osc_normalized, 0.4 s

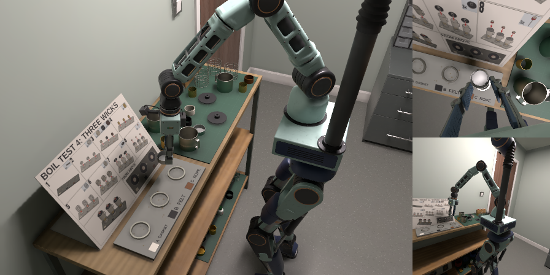R 426 294 118, 7 4 -100, 49 -87 0, 48. Base. Camera -32 1083 1004, 28 -69 -67, -93 -38 0

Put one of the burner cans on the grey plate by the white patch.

[-0.037, 0.725, 0.001, 0.008, -0.005, 0.441, 0.39, 0.000, 0.000, 0.000]
